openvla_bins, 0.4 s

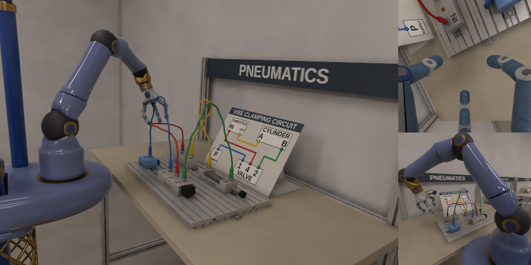R -193 -61 1380, 36 93 2, -83 30 46, 75, tips 0 -45 146, 40 23 146, -39 23 147. Base. Camera 461, 6 -97 -23

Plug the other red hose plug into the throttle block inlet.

78 97 141 199 131 158 135 128 128 128 128 128 128 128 128 128 128 128 128
